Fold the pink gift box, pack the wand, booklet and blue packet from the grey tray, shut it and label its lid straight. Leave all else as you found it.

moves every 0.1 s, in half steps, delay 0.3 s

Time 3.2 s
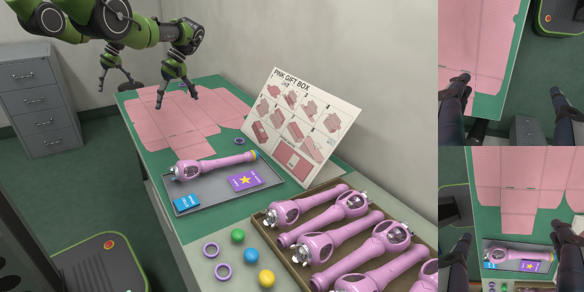C536 R461609468500600500582500557126t500425646i512574647m488574647e434528406 L379626542500600500418500443126t500575645i512426647m488426647e358543478

R499498496 L499498498
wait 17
R503498497502500499500t500501500i500499500m500499500 L503496495502500499500t500499500i500501500m500501500
R525500492508498498500t500502501i500498501m500498501 L517494494505502496500t500497501i500502501m500502501
R549504488515494495500t500509503i500494502m500494502 L535492493508504493500t500491503i500507502m500507502
R570506482521492493500t500503501i500498501m500498501 L549490490511506488500t500497501i500502501m500502501
R577506479523490493500t500510503i500492502m500492502 L557490488511506488500t500490503i500508502m500508502
R579504477523490493500t500498498i500500499m500500499 L559488487510506486500t500501498i500500499m500500499
R578502475522490491500t500500497i500499498m500499498 L559486487510506486500t500500498i500501499m500501499
R577502473520490489500t500498497i500501498m500501498 L559486487510506486500t500502497i500500498m500500498
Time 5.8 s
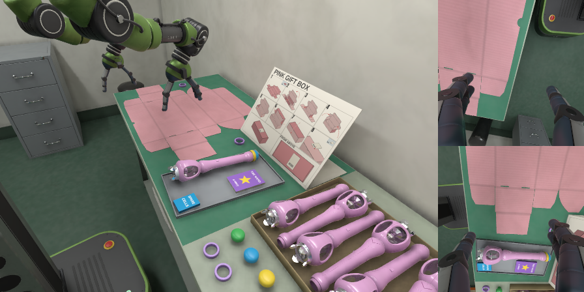C536 R467610467502600506581495559122t500431648i512570648m488570648e436530403 L383625542503600503417504444122t500569647i512430648m488430648e358544476

R576500469520490489500t500502499i500498499m500498499 L556486486510506486500t500498499i500502499m500502499
R575500465519488488500t500504500i500496500m500496500 L558484483510506486500t500496499i500503499m500503499
R576498461519488488500t500505500i500496500m500496500 L557484481510506486500t500495500i500504500m500504500
R573498459517486486500t500505500i500496500m500496500 L558482479510506486500t500496500i500504500m500504500
R572498456515486487500t500504500 L556482478510506484500t500493501i500505501m500505501
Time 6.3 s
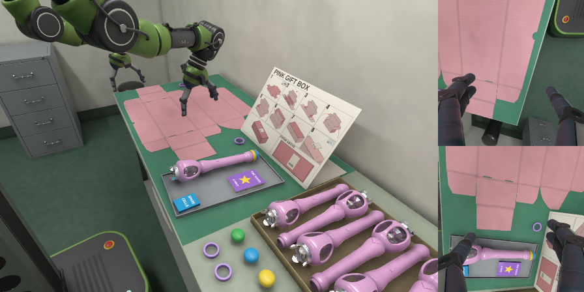C536 R483611463506598521576482563118t500432645i512567647m488567647e440532397 L396623540512599510416516449117t500567646i512433647m488433647e359545471

R569496454515486487500t500515502i500489502m500489502 L555480476508506485500t500482502i500513502m500513502
R568494451512486486500t500504500i500496500m500496500 L555480476508506485500t500496500i500504500m500504500
R566494449512486486500i500497499m500497499 L555478474508506485500i500502499m500502499
R564494445510486484500t500499499i500499499m500499499 L554478472508506485500t500498499i500500499m500500499
R562494444510486484500i500498499m500498499 L553476470507506483500t500487500i500508501m500508501
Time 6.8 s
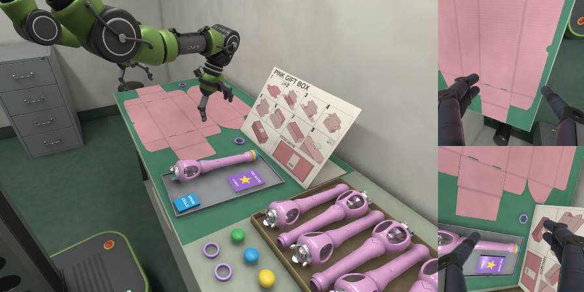C536 R498611456512594533567468566102t500441646i512560647m488560647e442535389 L407620536522596516416527453098t500557646i512441648m488441648e359547467

R561494440508486485500t500507500i500496500m500496500 L553476470507506483500t500498500i500504500m500504500
R557494437508484485500t500502500i500498500m500498500 L553476468507506483500t500499500
R555492436506484485500t500506500i500495500m500495500 L553474468505506484500t500496499i500505499m500505499
R552492435505484484500t500515499i500487500m500487500 L552474464505506484500t500501499i500498499m500498499
R549492431503484484500t500503500i500495500m500495500 L550472465505506484500t500494500i500504500m500504500
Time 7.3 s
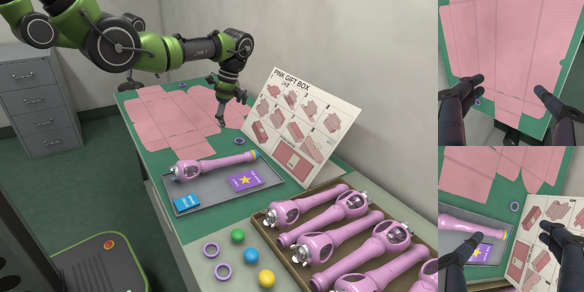C536 R511610445517589542557456570092t500446646i512555647m488555647e443537382 L419615531533592519417538459081t500547646i512448648m488448648e358548462

R546492428501484483500t500503500i500497500m500497500 L548472461505506484500t500502500i500502500m500502500
R543490431499484485500t500495500i500502500m500502500 L545472464503504484500
R530494448501488489500 L531480473503504489500
R515496470500494494500 L516488484
hold
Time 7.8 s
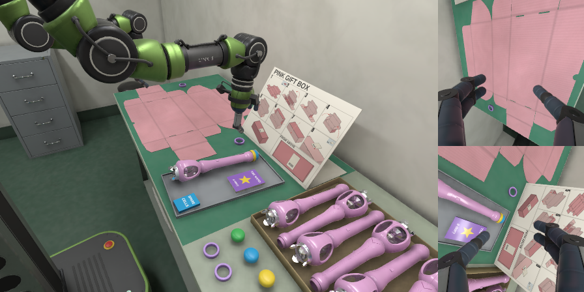C536 R522608432521586547544449574075t500454646i512546647m488546647e444540375 L430610524544587521421549463077t500546646i512451647m488451647e357549458

Rt500499500
hold
R498498501
hold
hold
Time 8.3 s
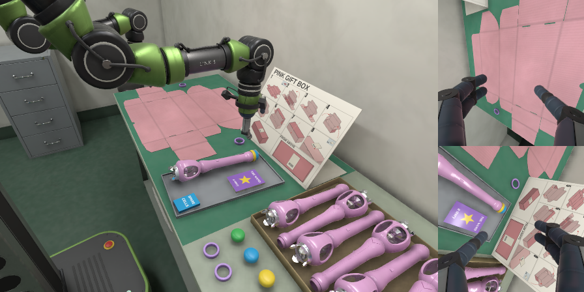C536 R526608426523585548537447576078t500452646i512547647m488547647e443540373 L434608521548585522422553465079t500548646i512452647m488452647e356549457

R497496499 L497498499
hold
L497498499
hold
hold
B500502499
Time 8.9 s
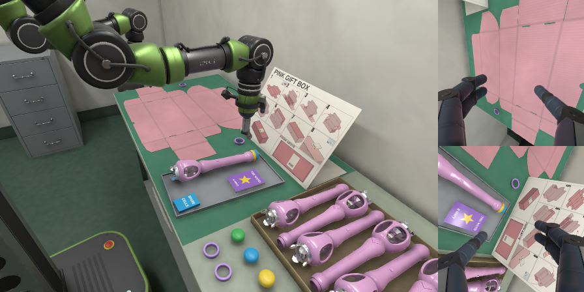C536 R526608426523585548537447576078t500451646i512547647m488547647e443541373 L434608521548585522422553465079t500548646i512452647m488452647e356549457

B501507497
B501516494
B502525491
B503533488
B504540485
B505547483
